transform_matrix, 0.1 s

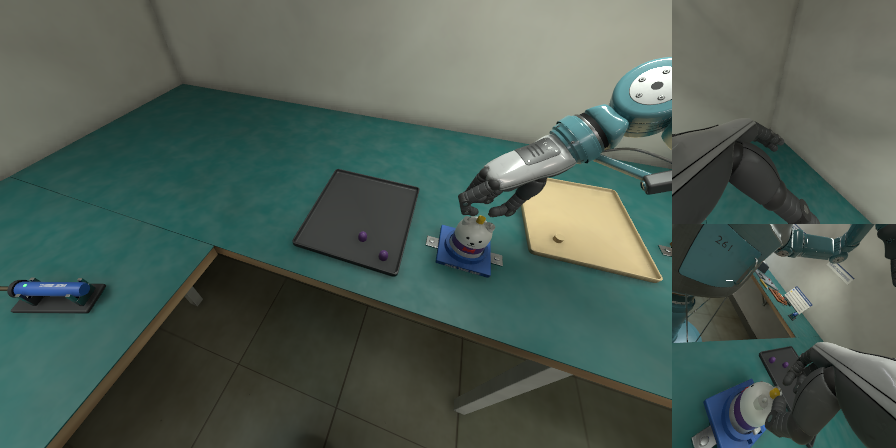R 536 -192 90, 3 15 -99, -18 97 14, 10, tips 18 29 106, 18 65 108, 6 43 71. L 531 153 432, 69 -45 -56, -57 -82 -4, 96, tips 15 12 123, 21 -106 124, 4 -106 125. Base. Camera 215 8 407, 66 7 -75, 10 -99 0
right matrix: -0.983 -0.182 0.031 0.536 -0.175 0.973 0.153 -0.192 -0.058 0.145 -0.988 0.090; gripper: 0.010; thumb: 0.018 0.029 0.106; index: 0.018 0.065 0.108; middle: 0.006 0.043 0.071
left matrix: 0.448 -0.568 0.690 0.531 -0.345 -0.822 -0.453 0.153 0.825 -0.035 -0.564 0.432; gripper: 0.096; thumb: 0.015 0.012 0.123; index: 0.021 -0.106 0.124; middle: 0.004 -0.106 0.125
base: 0.000 0.000 0.000

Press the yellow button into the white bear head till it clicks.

right matrix: -0.981 -0.167 -0.103 0.536 -0.184 0.966 0.182 -0.193 0.069 0.198 -0.978 0.098; middle: 0.006 0.043 0.074
left matrix: 0.448 -0.569 0.690 0.531 -0.345 -0.822 -0.453 0.153 0.825 -0.035 -0.565 0.432
